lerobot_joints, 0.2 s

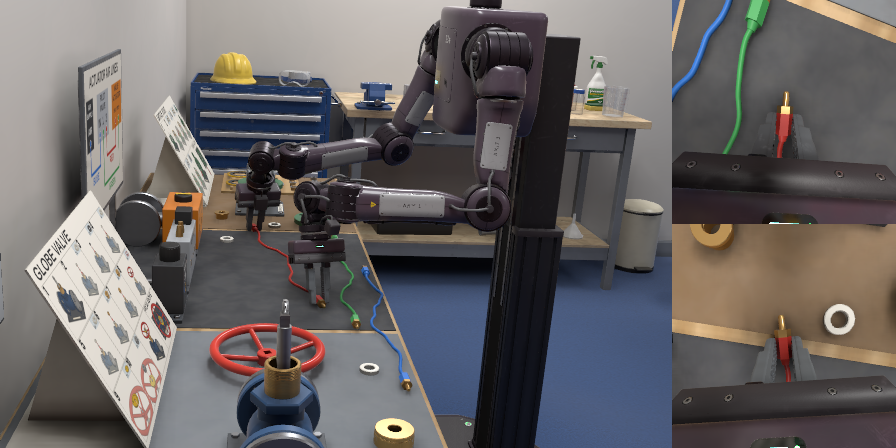R joints 20 11 -24 72 26 -88 70, 546 -258 15, 7 -30 -95, -97 -23 0, 17. L joints 0 11 -7 94 -33 -101 143, 416 262 14, -7 30 -95, 97 24 0, 17. Torso joints 819. Base. Camera 577 1832 627, -11 -95 -28, -99 10 5
{"right_j1.pos": 19.5, "right_j2.pos": 10.7, "right_j3.pos": -24.2, "right_j4.pos": 72.0, "right_j5.pos": 26.5, "right_j6.pos": -88.1, "right_j7.pos": 70.4, "right_grip.pos": 15, "left_j1.pos": -0.1, "left_j2.pos": 11.1, "left_j3.pos": -6.6, "left_j4.pos": 94.3, "left_j5.pos": -33.2, "left_j6.pos": -100.8, "left_j7.pos": 142.8, "left_grip.pos": 15, "t1.pos": 819.3, "forward.pos": 0.0, "left.pos": 0.0, "turn_left.pos": 0.0}

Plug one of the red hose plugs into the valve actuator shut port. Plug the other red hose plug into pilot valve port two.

{"right_j1.pos": 19.5, "right_j2.pos": 10.9, "right_j3.pos": -24.3, "right_j4.pos": 72.5, "right_j5.pos": 26.5, "right_j6.pos": -88.6, "right_j7.pos": 70.4, "right_grip.pos": 0, "left_j1.pos": -0.3, "left_j2.pos": 10.9, "left_j3.pos": -6.3, "left_j4.pos": 95.2, "left_j5.pos": -33.3, "left_j6.pos": -100.9, "left_j7.pos": 142.2, "left_grip.pos": 0, "t1.pos": 818.7, "forward.pos": 0.0, "left.pos": 0.2, "turn_left.pos": 0.0}
